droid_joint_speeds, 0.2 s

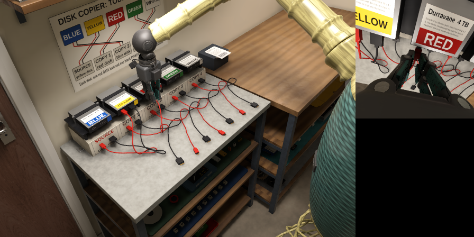R joints 123 38 46 95 -64 -68 66, 795 -242 141, -1 2 -100, -42 -91 -1, 14. Torso joints 580. Camera 310 626 861, 31 -69 -65, -93 -35 -7

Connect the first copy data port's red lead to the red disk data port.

[-0.03, -0.02, 0.00, -0.08, 0.02, -0.01, -0.06, 1.00, 0.000]
